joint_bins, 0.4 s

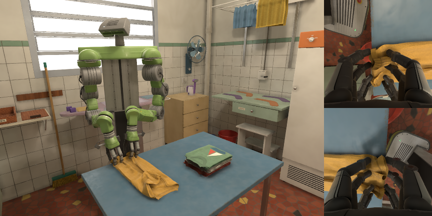R joints -13 -43 55 98 55 -131 -138, 341 -105 17, 5 15 -99, -94 -34 -10, 29, tips 18 -23 147, 18 22 147, -18 23 146, -18 -24 146. L joints -44 -39 49 100 41 -123 -74, 307 -14 17, 16 -13 -98, 94 34 11, 32, tips 18 26 147, 18 -22 147, -18 -23 146, -18 23 146. Torso joints 693. Base. Camera 1404 -149 599, -92 28 -26, 30 95 -2

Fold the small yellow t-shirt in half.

128 130 128 126 128 128 128 15 128 132 128 128 124 128 128 124 128 128 132 128 131 129 128 127 129 127 126 22 128 124 128 128 131 128 128 132 128 128 124 128 128 128 128 128
